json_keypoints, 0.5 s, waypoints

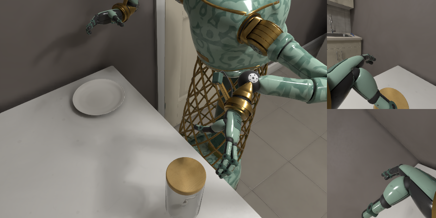R 399 -161 329, 43 90 11, 90 -43 -5, 81, tips 13 -10 103, 18 89 104, 3 90 105. L 430 336 266, 78 -23 -58, -35 -93 -10, 81, tips 13 31 89, 17 -110 90, 3 -111 91. Camera 734 596 825, -40 -55 -73, -81 59 0
{"right": {"points": [347.4, -268.2, 316.2, 353.8, -139.1, 331.2, 444.5, -182.2, 326.3], "thumb": [12.6, -10.3, 103.3], "index": [17.8, 89.0, 104.3], "middle": [3.4, 89.6, 105.3]}, "left": {"points": [336.1, 363.5, 336.1, 411.9, 288.9, 261.2, 447.3, 382.5, 271.3], "thumb": [12.6, 30.9, 89.4], "index": [17.5, -110.0, 89.9], "middle": [3.3, -111.0, 91.0]}}

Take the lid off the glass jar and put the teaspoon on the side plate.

{"right": {"points": [347.4, -268.2, 316.0, 353.8, -139.1, 331.2, 444.5, -182.2, 326.3]}, "left": {"points": [349.2, 361.6, 282.1, 420.7, 283.7, 206.2, 460.7, 375.5, 216.5], "thumb": [12.6, 26.0, 93.4], "index": [17.5, -104.0, 93.9], "middle": [3.3, -105.0, 95.0]}}
